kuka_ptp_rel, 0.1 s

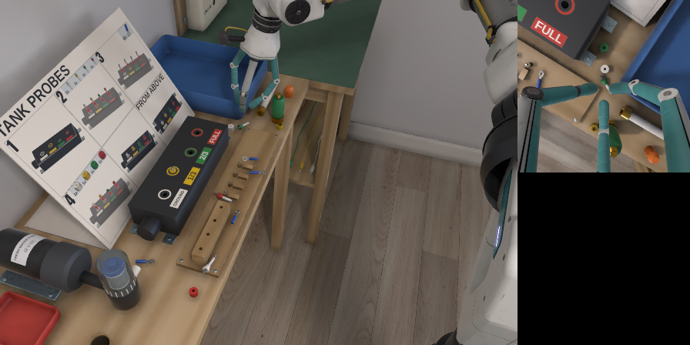R joints 119 68 -114 116 91 -72 126, 593 -335 78, 19 10 -98, 19 -98 -7, 19, tips 0 -16 199, 13 8 199, -13 8 198. Torso joints 260. Base. Camera 204 397 741, 29 -61 -73, -90 -44 1

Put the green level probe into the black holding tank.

PTP_REL {A1 -0.25, A2 -3.20, A3 -0.22, A4 -2.32, A5 1.05, A6 -2.72, A7 -1.91}
GRIP(21.5)
SET_thumb({thumb_x 0.0, thumb_y -1.4, thumb_z 1.2})
SET_index({index_x 3.7, index_y 1.8, index_z 2.1})
SET_middle({middle_x -2.9, middle_y 1.3, middle_z 1.1})
